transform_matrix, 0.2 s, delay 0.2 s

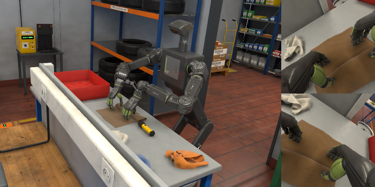R 486 -76 880, -25 16 -96, 97 6 -24, 51, tips 15 14 124, 21 80 126, 4 80 126, -13 80 122, -28 82 109. L 468 71 881, -24 -19 -95, -97 -5 25, 51, tips 15 -14 125, 21 -80 126, 4 -80 126, -13 -80 122, -28 -83 109. Base. Camera 1341 1493 1670, -52 -78 -36, -85 53 8
right matrix: -0.017 0.969 -0.248 0.486 0.986 0.059 0.159 -0.076 0.169 -0.242 -0.956 0.880; gripper: 0.051; thumb: 0.015 0.014 0.124; index: 0.021 0.080 0.126; middle: 0.004 0.080 0.126; ring: -0.013 0.080 0.122; little: -0.028 0.082 0.109
left matrix: 0.094 -0.966 -0.239 0.468 -0.981 -0.048 -0.188 0.071 0.170 0.252 -0.953 0.881; gripper: 0.051; thumb: 0.015 -0.014 0.125; index: 0.021 -0.080 0.126; middle: 0.004 -0.080 0.126; ring: -0.013 -0.080 0.122; little: -0.028 -0.083 0.109
base: 0.000 0.000 0.000

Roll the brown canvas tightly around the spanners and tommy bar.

right matrix: -0.021 0.974 -0.225 0.490 0.985 0.059 0.161 -0.075 0.170 -0.218 -0.961 0.881; gripper: 0.053; thumb: 0.015 0.013 0.124; middle: 0.004 0.081 0.126; ring: -0.013 0.081 0.122; little: -0.028 0.083 0.109
left matrix: 0.089 -0.973 -0.215 0.473 -0.981 -0.048 -0.185 0.071 0.170 0.228 -0.959 0.881; gripper: 0.053; thumb: 0.015 -0.013 0.125; middle: 0.004 -0.081 0.126; ring: -0.013 -0.082 0.122
